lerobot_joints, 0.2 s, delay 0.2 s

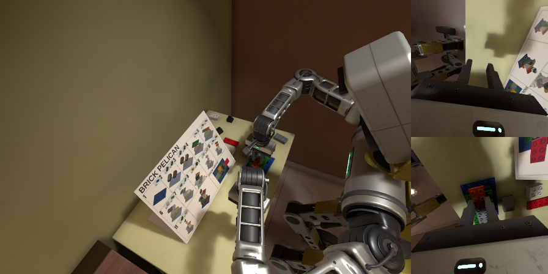R joints 91 31 -97 110 -92 84 -4, 387 -80 73, 0 0 -100, 99 -10 0, 24. L joints 110 58 -101 129 -78 88 -26, 330 200 155, 0 0 -100, 99 -10 0, 33. Torso joints 299. Base. Camera 253 495 851, 38 -56 -73, -87 -49 -8
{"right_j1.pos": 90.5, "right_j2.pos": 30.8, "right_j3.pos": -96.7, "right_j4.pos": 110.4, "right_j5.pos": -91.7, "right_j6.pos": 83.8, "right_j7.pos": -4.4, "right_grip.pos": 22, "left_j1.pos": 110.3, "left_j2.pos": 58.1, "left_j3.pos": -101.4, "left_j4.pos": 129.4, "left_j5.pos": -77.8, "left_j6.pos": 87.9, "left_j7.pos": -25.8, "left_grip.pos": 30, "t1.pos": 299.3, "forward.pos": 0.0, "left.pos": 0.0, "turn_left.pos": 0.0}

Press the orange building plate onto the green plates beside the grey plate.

{"right_j1.pos": 89.1, "right_j2.pos": 30.4, "right_j3.pos": -97.7, "right_j4.pos": 109.4, "right_j5.pos": -93.0, "right_j6.pos": 82.9, "right_j7.pos": -4.7, "right_grip.pos": 0, "left_j1.pos": 110.2, "left_j2.pos": 57.9, "left_j3.pos": -101.4, "left_j4.pos": 129.1, "left_j5.pos": -77.8, "left_j6.pos": 87.9, "left_j7.pos": -26.0, "left_grip.pos": 30, "t1.pos": 299.1, "forward.pos": 0.0, "left.pos": 0.0, "turn_left.pos": 0.0}
